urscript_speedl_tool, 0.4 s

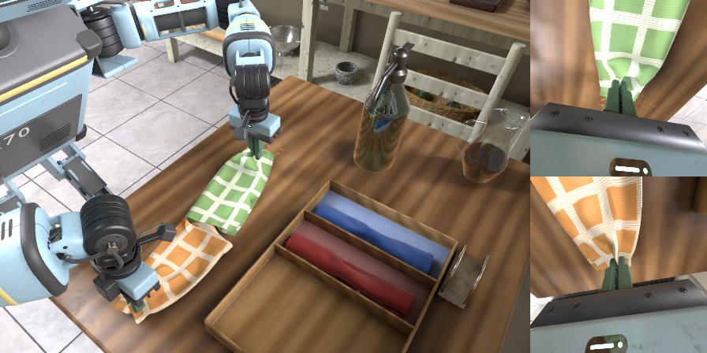R -234 653 335, -4 100 -5, 81 0 -59, 3. L -24 644 724, 2 100 5, -86 0 51, 2. Base. Camera 1446, 0 71 71, 100 0 0

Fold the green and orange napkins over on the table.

speedl(in_tool([0.041, 0.003, -0.069, 0.00, -0.19, 0.00]), a=5) # right
rq_move(255) # right
speedl(in_tool([0.000, 0.000, 0.000, 0.00, 0.00, 0.00]), a=5) # left
rq_move(245) # left
set_base([0.000, 0.000, 0.000])
